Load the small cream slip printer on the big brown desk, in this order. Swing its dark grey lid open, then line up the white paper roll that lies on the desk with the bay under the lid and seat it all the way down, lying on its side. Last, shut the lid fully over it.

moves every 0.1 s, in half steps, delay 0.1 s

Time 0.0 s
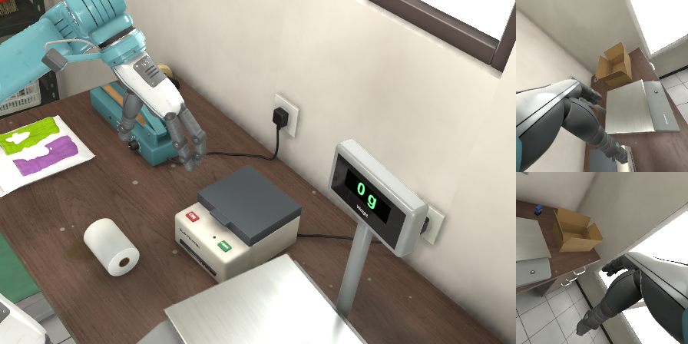C542 R451648332500600500589500454096t515488623i521606624m504606625e392610281 L473645424500600500411500546096t515512623i521394624m504394625e430637492

hold
Lm500502500
Li498500500m500519499
Li496500500m500544485
Li495500500m501555462
Lm502541456
Li498500500m502518469
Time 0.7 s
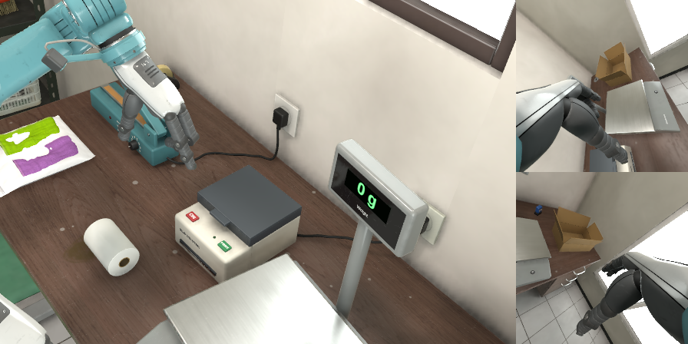C542 R450648332500600500589500454096t515488623i521606624m504606625e392610281 L473645424500600500411500546076t515512623i517395624m505447600e430637492

Lm501504487
Lm500501494
Li500501500m500500495
L502508506499496498500t500494501i500506501
L506522513501492496500t500489501i499511501
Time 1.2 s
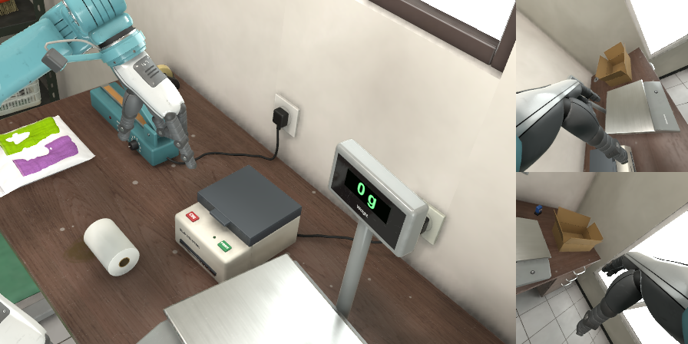C542 R450648332500600500589500454096t515488623i521606624m504606625e392610281 L473645424500600500411500546071t515512623i516396624m506456575e430637492

L513544523500484494500t500488501i499514498
L519564534501476489500t500489499i500514492e513616479
L522582544500472487500t500489493i500513485e488624481
L523590549502468485500t500488486i501508487e456610494
L525592553502466485500t500490484e434588503
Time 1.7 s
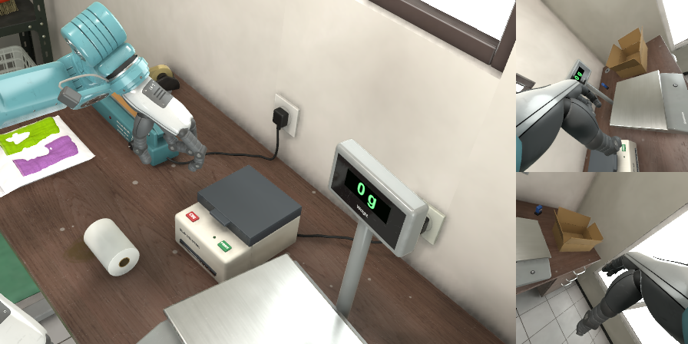C542 R451648332500600500589500454096t515488623i521606624m504606625e392610281 L479663434510599501404510525037t516490618i515420611m506456574e429666489

L524590551504466484500t500493494i500503497e427582501
L524590551504466484500t500492501i501510495m500500498e426580491
L524592551504466484500t500499498i499500500m500501500
L526592551502466485500t500495495i500503498m500500499
L526592551502466485500t500503496i499495501m500500501
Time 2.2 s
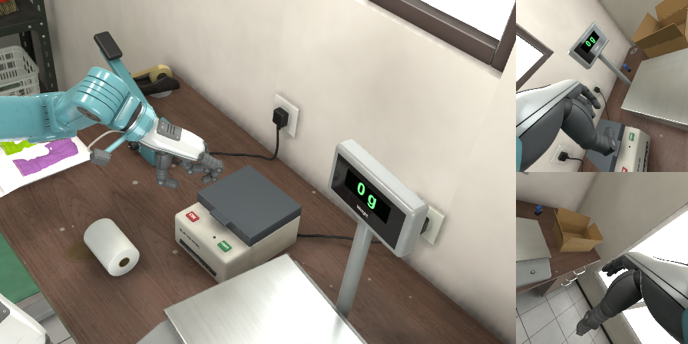C542 R451648332500600500589500454096t515488623i521606624m504606625e392610281 L486687448522597507403523495026t516482609i516424608m506457574e409687486

L525592549502466485500e433560466
L525592549502466485500
L525592549502466485500i500499500
L527592548501468483500
L527590546501468483500
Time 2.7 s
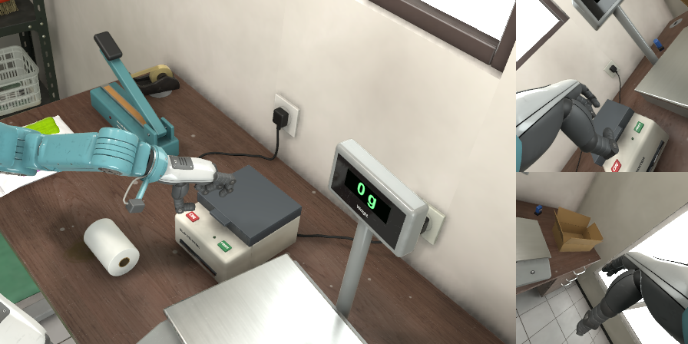C542 R450648332500600500589500454096t515488623i521606624m504606625e392610281 L492708460530594515411534468030t516484607i516422608m506457574e397698479

L524586545502470485500e481536451
L521572535503474489500e492528459
L516552524501482491500e499520469
L509528514500490494500
L504512505
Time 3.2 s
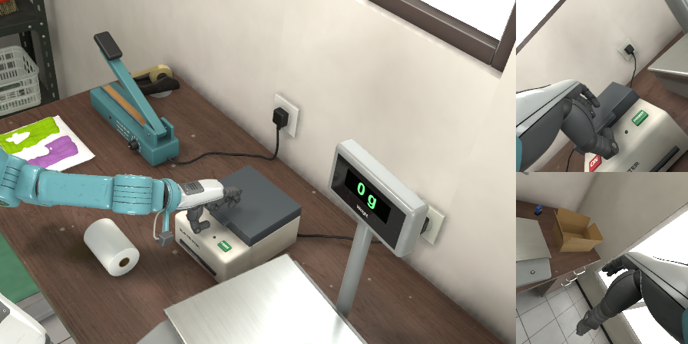C542 R451648332500600500589500454096t515488623i521606624m504606625e392610281 L498727470536590524425543450030t516484607i516422608m506457574e392707467

hold
L500500500
hold
L502500501
L509508510
L515514516499500502500
L519512519
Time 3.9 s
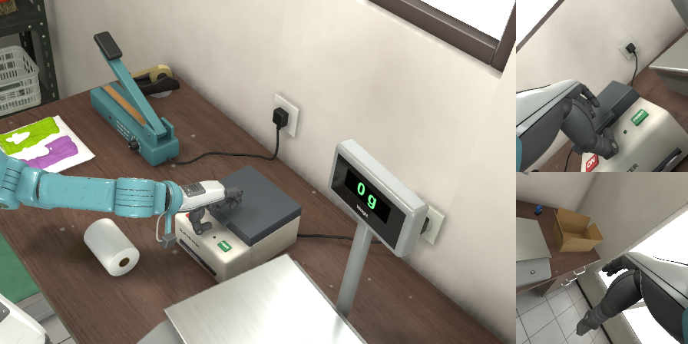C542 R450648332500600500589500454096t515488623i521606624m504606625e392610281 L499728471536590524425544450030t516484607i516422608m506457574e393707467

L520506519
L517500516501500498500
L512496511504500493500
L506492506512498484500
L500486500518498476500t500499499
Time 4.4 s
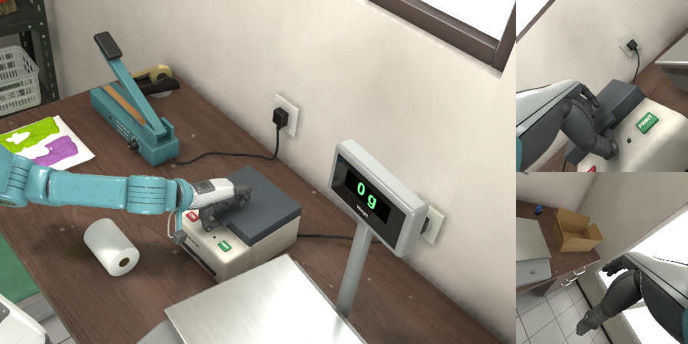C542 R451648332500600500589500454096t515488623i521606624m504606625e392610281 L503729475539589526426546451031t516485608i516422608m506457574e394707466

L495484497520500471500
L494482495520502469500
L493482496520500469500t499498498e471516467
L494482495518500471500e477514467
L495486497513500481500
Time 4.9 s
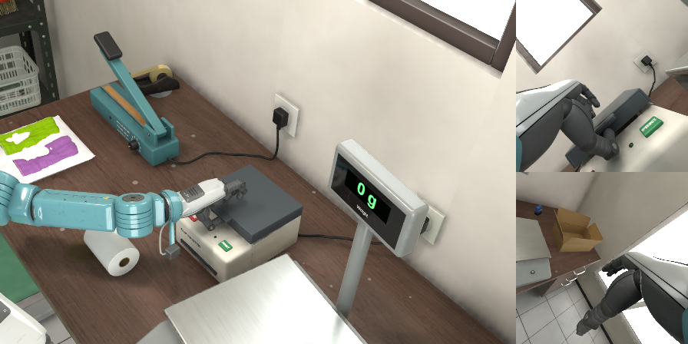C542 R451648332500600500589500454096t515488623i521606624m504606625e392610281 L503725475558572539441570460030t516485607i516422608m506457574e388711459

L500486500507500489500t500501500
L500490500
L500496500502500499500
hold
hold
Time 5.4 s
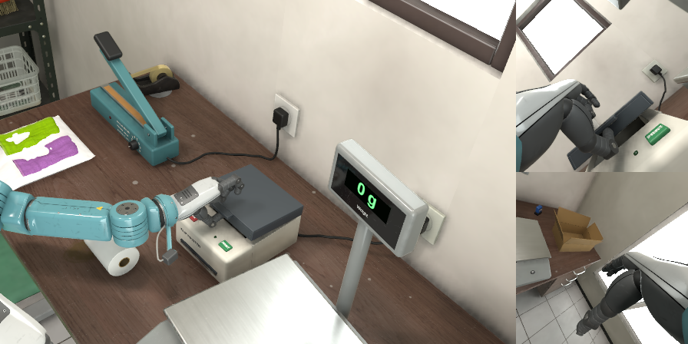C542 R451648332500600500589500454096t515488623i521606624m504606625e392610281 L503722475564563543448578465030t516485607i516422608m506457574e386712456

L500496500
L503484503498500501500
L509470508499500502500
L517450514499500502500
L523436520
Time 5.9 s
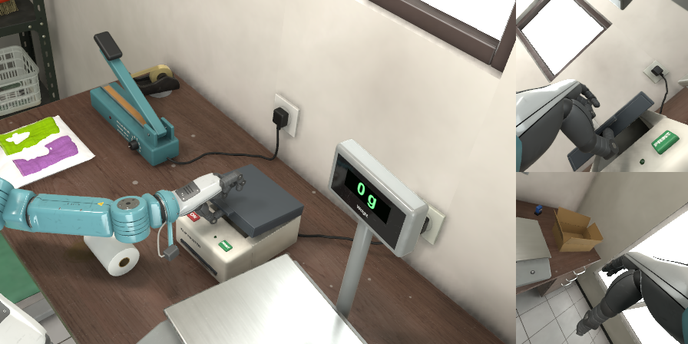C542 R451648332500600500589500454096t515488623i521606624m504606625e392610281 L504719476564564543447577464030t516485607i516422608m506457574e387712457

L528432525
L532434530e541474544
L538440534
L541444540
L544450543
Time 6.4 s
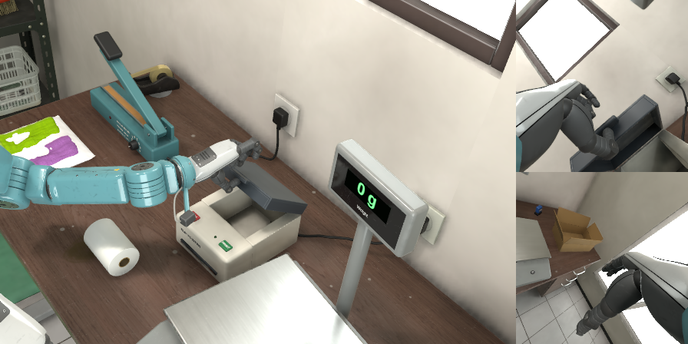C542 R451648332500600500589500454096t515488623i521606624m504606625e392610281 L511702483564564543447577464030t516485607i516422608m506457574e397706467

L547456544
L550464547
L553470549e548464527
L555478550e549464525
L555486550
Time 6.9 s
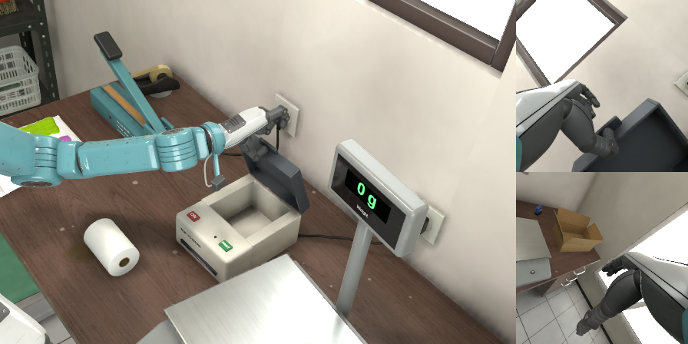C542 R450648332500600500589500454096t515488623i521606624m504606625e392610281 L524691495564564543447577464030t516485607i516422608m506457574e410698475

L544494541
L530498529
L506498506497500503500
L485498486495500506500
L465496467493500511500
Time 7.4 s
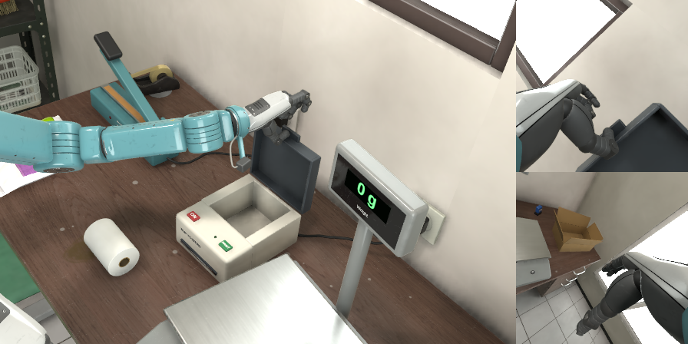C542 R451648332500600500589500454096t515488623i521606624m504606625e392610281 L533689503562566542445575463030t516484607i516422608m506457574e418693478

L456494457491500513500
L459494462491500513500e479494515
L471496473495500510500
L486498488497500505500
L496500495499500502500
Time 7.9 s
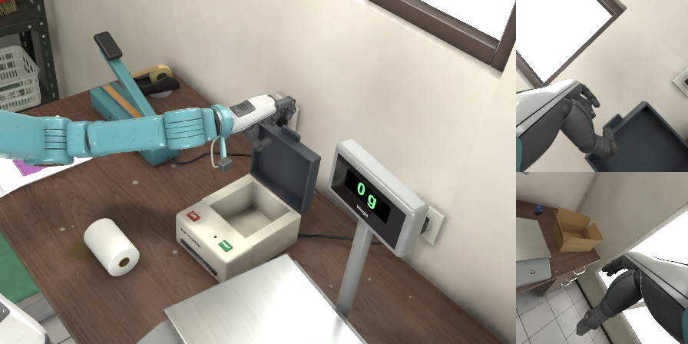C542 R450648332500600500589500454096t515488623i521606624m504606625e392610281 L524688494556574538439568459030t516484607i516422608m506457574e413692480

hold
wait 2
Lt500500501i500499502m500500501
Lt501504508i500493510m500499512
Lt503513515i502483516m498488533
Lt499522514i504479513m498459546
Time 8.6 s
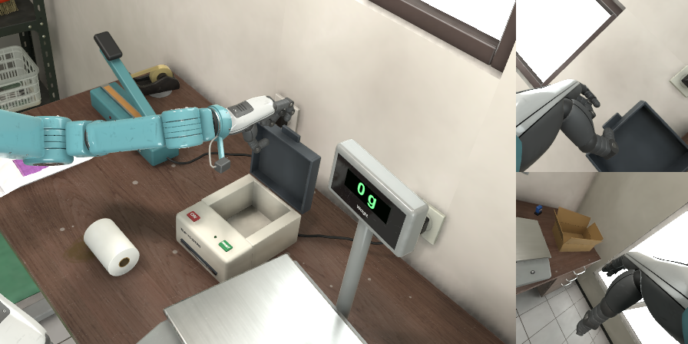C542 R451648332500600500589500454096t515488623i521606624m504606625e392610281 L524688494555574537438567458035t516487612i516416615m506457582e413692480

Lt500522508i505485507m498446538
Lt499514502m500455517
Lt499505500i502496500m500473503
Lt499502499m500487499
hold
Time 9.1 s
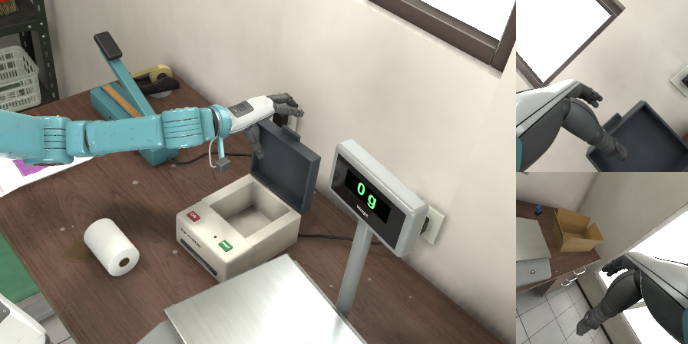C542 R450648332500600500589500454096t515488623i521606624m504606625e392610281 L524688494555574537438567458096t516511624i521396625m504400626e413692480

L495500497499500502500t499500500i500501500m500499499
L483498486495500506500
L467500475493500511500i500499500
L446510466487498519500
L429520465482498524500
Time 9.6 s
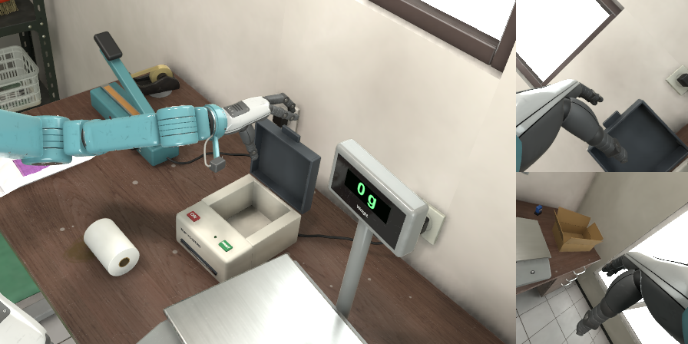C542 R451648332500600500589500454096t515488623i521606624m504606625e392610281 L520688491552578535436563457096t515511623i521400626m504395625e412692480

L421534468480498529500e468506504
L419542475478496530500e468506504
L420546477476496530500
L420548477476496530500
L418548477478496532500
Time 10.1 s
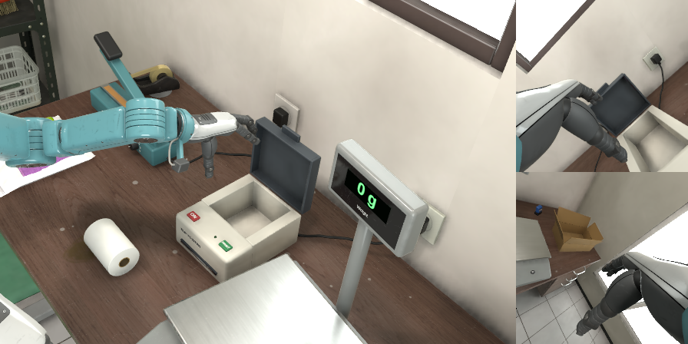C542 R451648332500600500589500454096t515488623i521606624m504606625e392610281 L497699482528594518424534445096t515511623i521397625m504395625e402696480

L418550479478496532500
L420550478476496530500
L420550478476496530500
L420548478478496532500
L418548479480496531500e459508490
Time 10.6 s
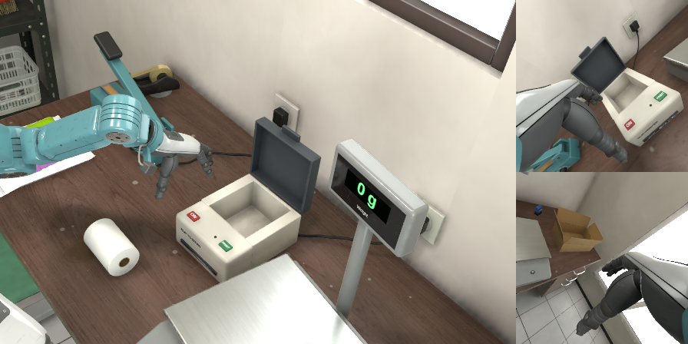C542 R451648332500600500589500454096t515488623i521606624m504606625e392610281 L474712475501600499421500439096t515511623i521397625m504395625e392700477

L417548475481496527500e450508486
L415548474484496522500
L418546473488498516500
L428538476493498511500
L446528481495500506500
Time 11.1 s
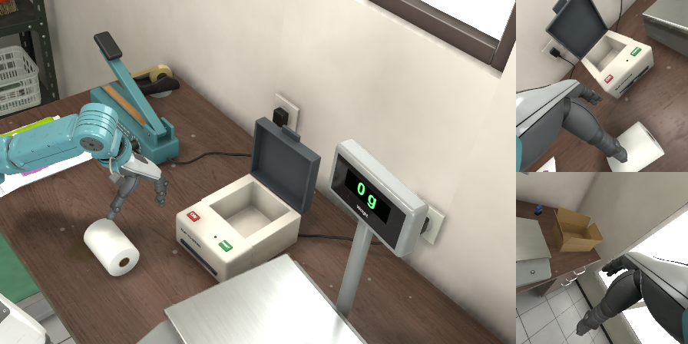C542 R451648332500600500589500454096t515488623i521606624m504606625e392610281 L452724468482597484425476438096t515511623i521397625m504395625e375702471

L465516488499500502500
L484508495
hold
hold
L499512498t500499500i500501500m500502500
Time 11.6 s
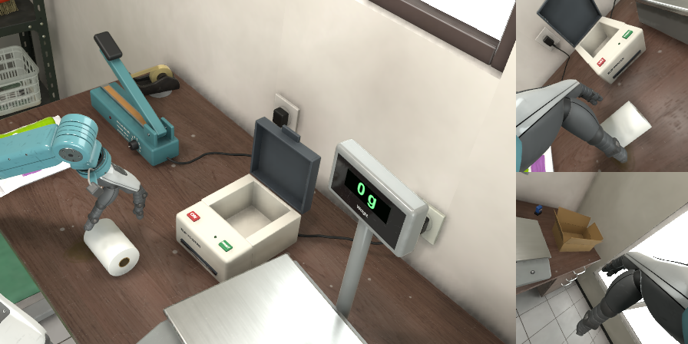C542 R451648332500600500589500454096t515488623i521606624m504606625e392610281 L445727466480597484426474438096t515511623i521397625m504395625e369702469

L497524497t500496501i500504500m500506500
L495538497t500494501i500503500
L494546495t500493500i500499499m500506500
L494546495t500495500m500504500
L492542494e479490500
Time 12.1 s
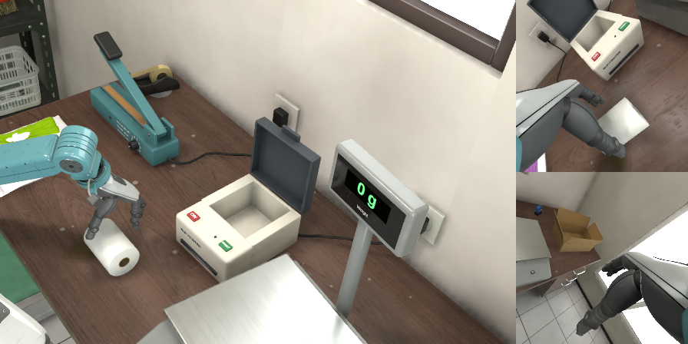C542 R450648332500600500589500454096t515488623i521606624m504606625e392610281 L444734465480597483426474438086t515505624i521405627m504401625e366703466

L492536494t500498500i500492498e480484510
L494528495t500493501i500496499m500503500e486488510
L497516497t499500500i500495498m500501500e493494504
Lt500502500i500501499
Li500503499m500499500
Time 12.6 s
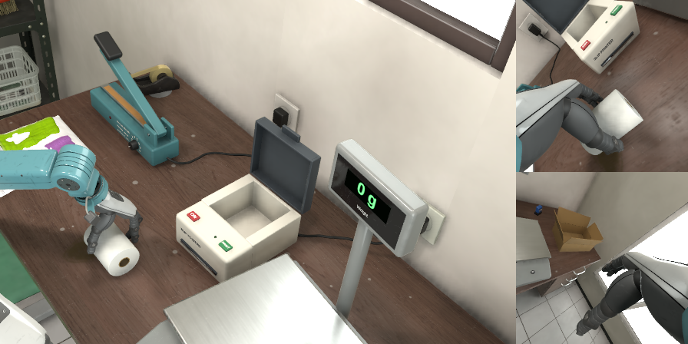C542 R451648332500600500589500454096t515488623i521606624m504606625e392610281 L443743464480597484426474438081t515499625i521400626m504405625e362700467

Lt501500500i500502500
Lt500501500i500502500
Lt500495500i500505500m500506500
Lt500490500i500511500m500512500
Lt500489500i500512500m500512500
Lt500494500i500504500m500500501
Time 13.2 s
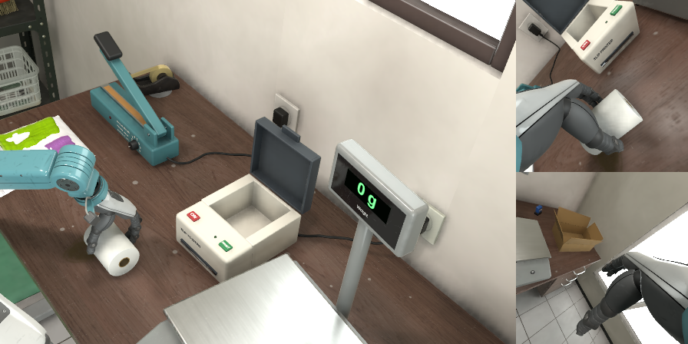C542 R450648332500600500589500454096t515488623i521606624m504606625e392610281 L443743464480597483426474438073t515497625i521408625m504410625e362700467

Lt500493500i500502500m500501500
Lt501478499i500511500m500506499
Lt502466496i500521499m500512498
Lt502467495i500521499m500512498
L502494501t502464493i500524497m501516497
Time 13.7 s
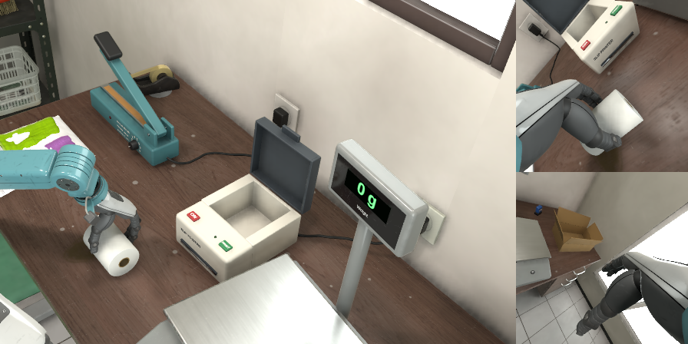C542 R450648332500600500589500454096t515488623i521606624m504606625e392610281 L443743464480597483426474438064t516492625i521413626m504412625e362700467

L507480502
L514462504
L516444505i499524497m500515498
L523434508
L532430509501500498500
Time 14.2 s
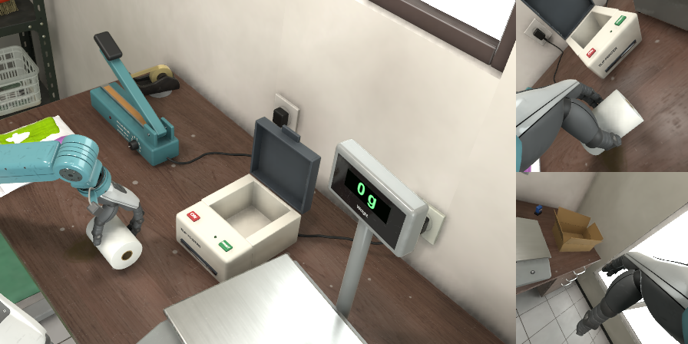C542 R451648332500600500589500454096t515488623i521606624m504606625e392610281 L445736464480597483426474438064t516492625i521413626m505413625e366700469

L546436513505500494500
L564446518508500491500t502466494i499523498
L580456523511498488500
L590464527512496486500
L592472528512498486500
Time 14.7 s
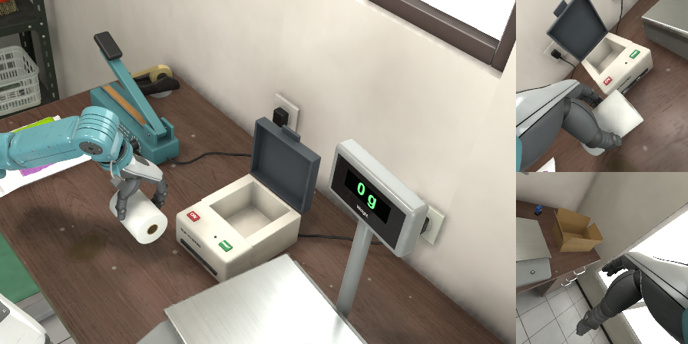C542 R451648332500600500589500454096t515488623i521606624m504606625e392610281 L459721469486598488425482437064t516492625i521413626m504413625e383700476

L594478528512498486500
L596484527510498486500e567480515
L596488527511498488500
L597494529511498488500
L597498529509498487500
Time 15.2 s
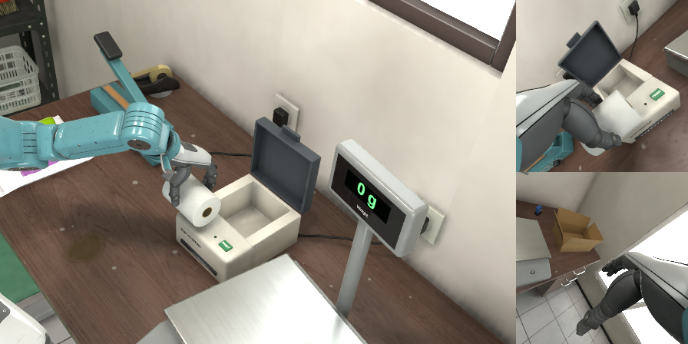C542 R451648332500600500589500454096t515488623i521606624m504606625e392610281 L487716477498600499425498434064t516492625i521413626m504413625e406694480

L594502528507498489500
L587504526508500491500t501465493i500523497
L571508520506500492500
L550510514
L530508508
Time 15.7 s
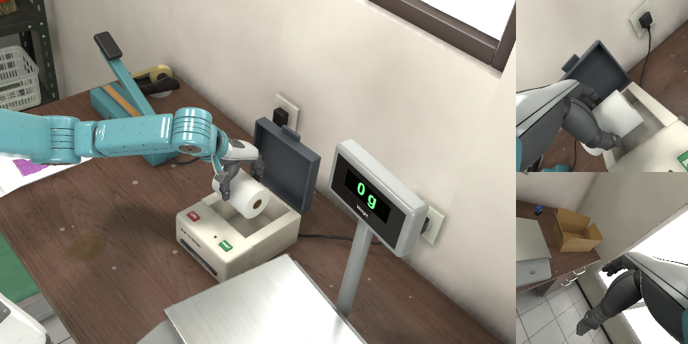C542 R451648332500600500589500454096t515488623i521606624m504606625e392610281 L508717484505600505426507433064t516493625i521414626m504413625e418691479

L511504503
Lt501467495i499521498m500513498
Lt501468495i499520498
Lt501469495i499519498m500512498
L499500498t501471496i500518498
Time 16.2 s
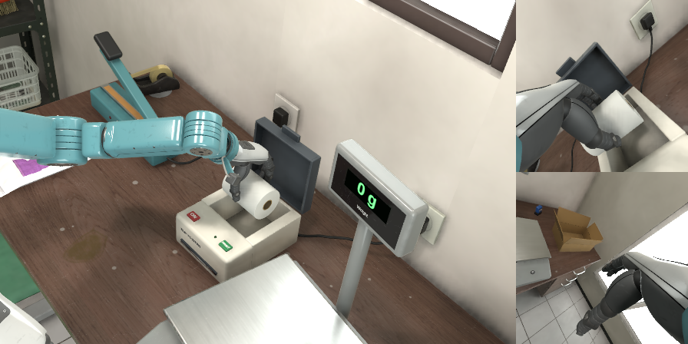C542 R451648332500600500589500454096t515488623i521606624m504606625e392610281 L512718485506600506426508433064t515493625i521414626m504413625e421690478

L499512498499500498500t501470495
L501528498t501469495i500519498
L500542500
L500550500
L499554498e489512493
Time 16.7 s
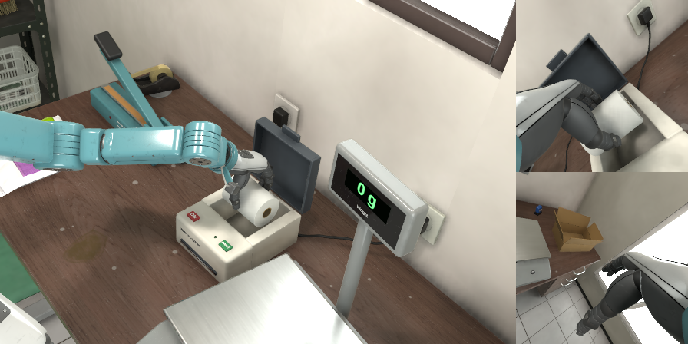C542 R451648332500600500589500454096t515488623i521606624m504606625e392610281 L512725485507600505426509433064t515493625i521414626m504413625e419692477

L499554498e492510494
L498550501
L500544500
L500530500
L499520498
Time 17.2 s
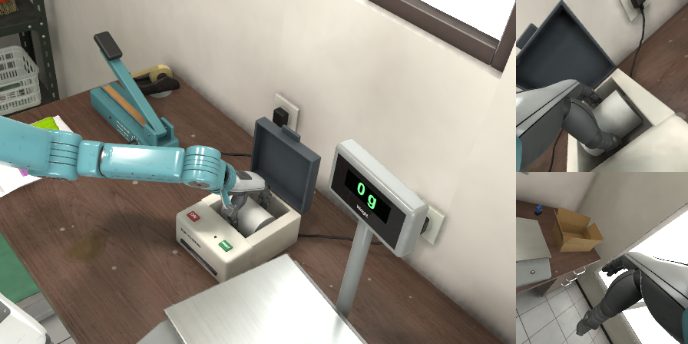C542 R451648332500600500589500454096t515488623i521606624m504606625e392610281 L512739485507600505426509433064t515493625i521414626m504413625e418695474

L500510500
L500502500
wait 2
L500502500t501484499i500510500m500506499
Lt500499500i500501500m500501500
Lt500501500i500499500m500499500
Lt500501500i500498500m500498500
Lt500501500i500498500m500498500
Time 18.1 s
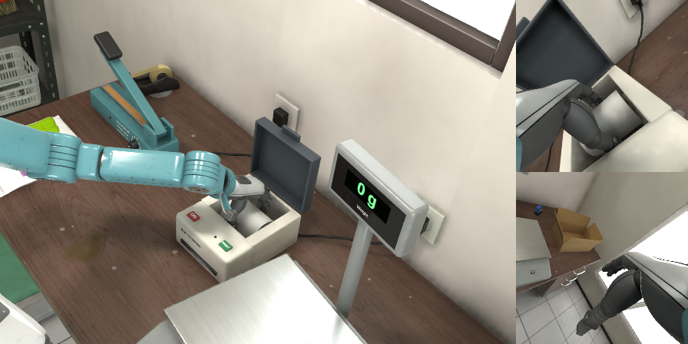C542 R450648332500600500589500454096t515488623i521606624m504606625e392610281 L512741485507600505426509433068t515496624i521412625m504412625e418696473

Lt500502500i500497500m500497500
Lt500504500i500496500m500496500
Lt500502500m500497500
L500490500i500499500m500499500
L500474500t500499500i500501500m500501500
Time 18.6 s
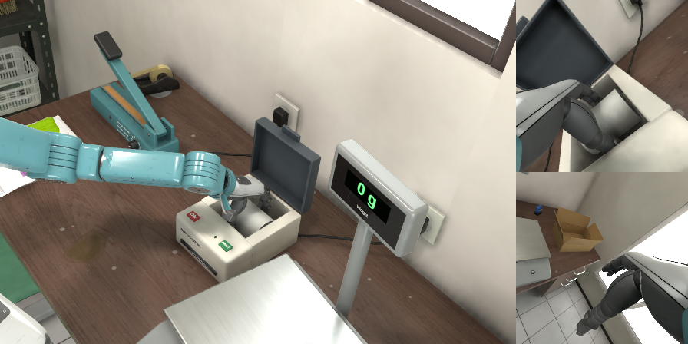C542 R451648332500600500589500454096t515488623i521606624m504606625e392610281 L512741484507600505426509433076t515498624i521408626m504408625e417696473

L500454500
L498438501i500501500
L500422500503500497500m500501500
L502410501508500491500
L502402501513500488500
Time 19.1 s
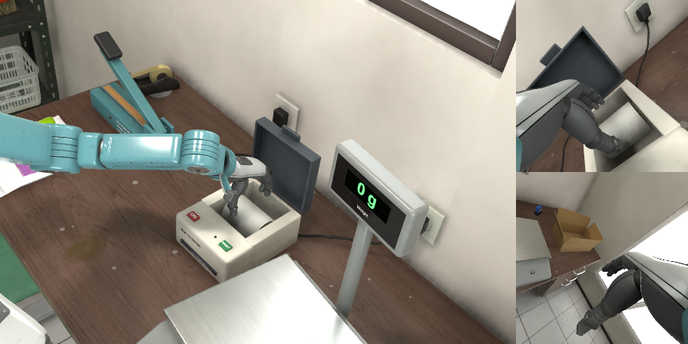C542 R451648332500600500589500454096t515488623i521606624m504606625e392610281 L513723485510599508427513433074t515498624i521409626m504409625e418692477

L502396501516500485500e503476522
L502396499518500482500e505474522
L502400499518500482500e505476517
L502416499514500485500e508480512
L502440501511500488500
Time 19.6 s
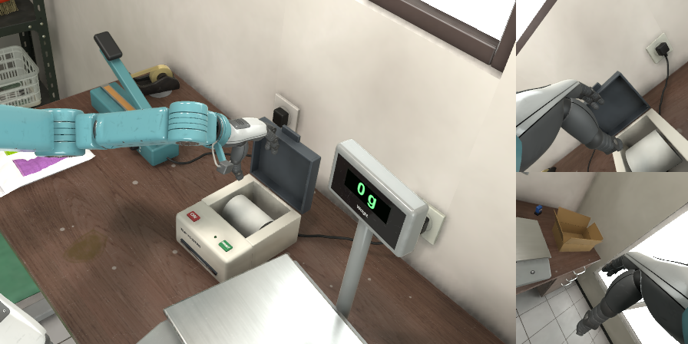C542 R450648332500600500589500454096t515488623i521606624m504606625e392610281 L513696485525594522430533437074t515498624i521409626m504409625e420686482

L502466501506500494500
L500486500
hold
hold
hold
L514500512503500497500
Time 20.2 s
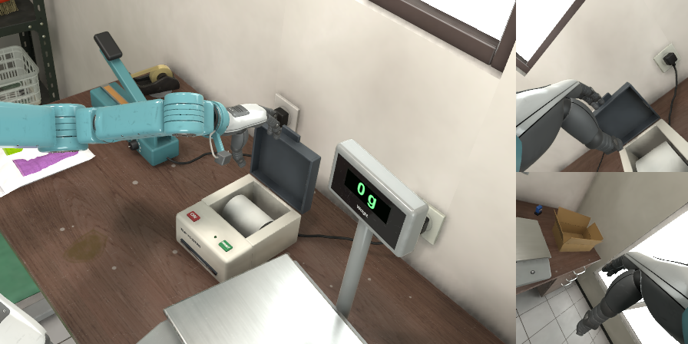C542 R450648332500600500589500454096t515488623i521606624m504606625e392610281 L514692485527593525431537438074t515498624i521409626m504409625e420685482

L527500525505500494500
L540500536506500494500
L548502542506500494500
L546510540506500492500
L535522533
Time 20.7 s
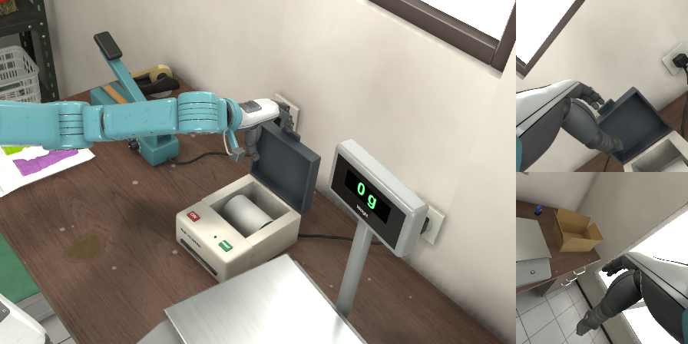C542 R451648332500600500589500454096t515488623i521606624m504606625e392610281 L523692494532590529433543439074t515498624i521409626m504409625e424683482

L520534519e501502498
L506540505e493510498
L491536492500500500500e486516496
L480526481497500503500e484516496
L463512467492500509500e482512501
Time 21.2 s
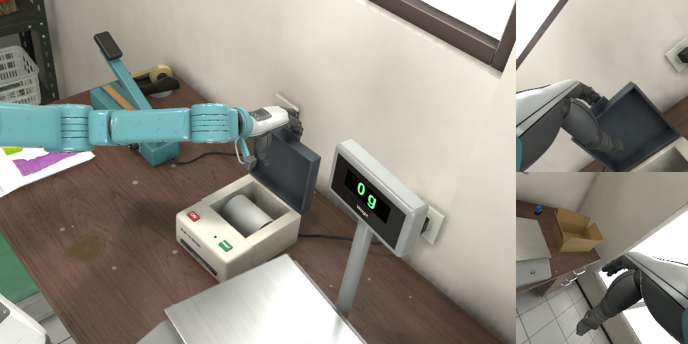C542 R451648332500600500589500454096t515488623i521606624m504606625e392610281 L526700496533589530434545440074t515498624i521408625m504409625e423685481

L450506453488500514500i500504500e482512501
L441510445487500519500e481512500
L439514443485500519500i500505501e482514497
L437520444483500520500e482516495
L439528445483500520500e483520491
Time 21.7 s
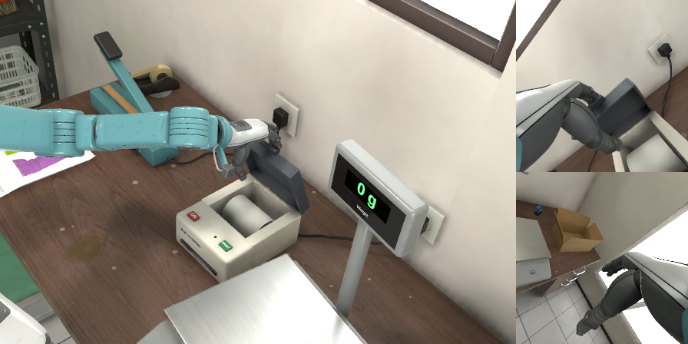C542 R450648332500600500589500454096t515488623i521606624m504606625e392610281 L511702483522596520429530436073t515498624i521410625m504409625e418689481

L445540450483500520500e482522489
L451552454481500520500e481524487
L457562461481500520500e481524485
L465568469482500518500i500499500e483522484
L477564480488500514500
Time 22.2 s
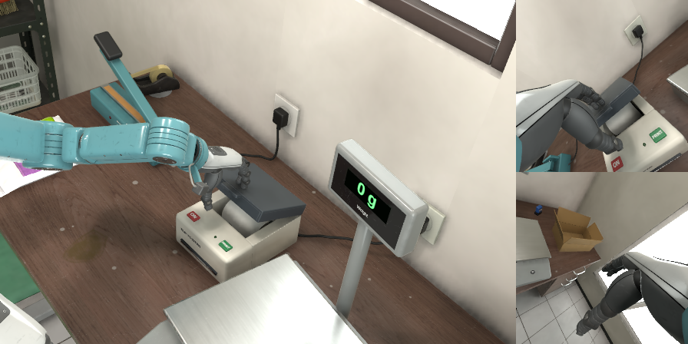C542 R450648332500600500589500454096t515488623i521606624m504606625e392610281 L497715470505600504426506433073t515498624i521411626m504409625e412695477

L488554489
L494540495499500502500
L496536495i500499499
L498530499
L498528499
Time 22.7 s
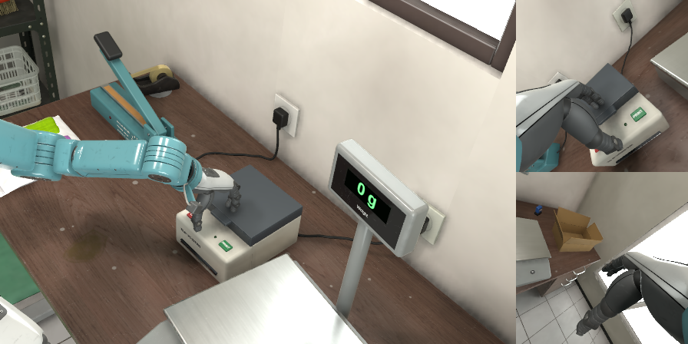C542 R450648332500600500589500454096t515488623i521606624m504606625e392610281 L495724468503600502426503433073t515498624i521409625m503409624e410698476

Lm501501502
hold
hold
L498508499t500505500i501494501m501495503
L498486499t500510500i501487500m502489502
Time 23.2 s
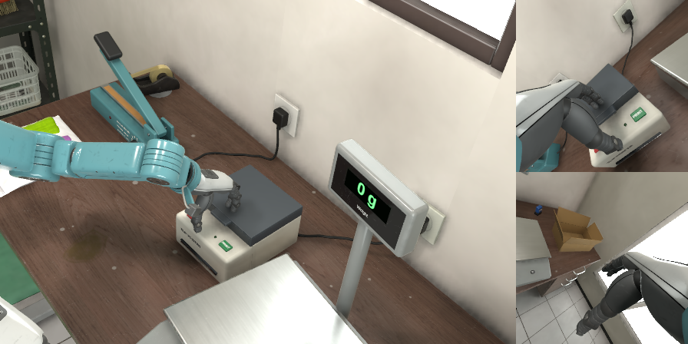C542 R450648332500600500589500454096t515488623i521606624m504606625e392610281 L495724468503600503426504433074t515498624i521409625m504408624e409698476

L494452495497504503500t500511500i500489500m501485502
L488418489501508496500m501489499
L474406477507514489500m499497499
L465414469512518484500m499502499e490482522
L468436472512516486500
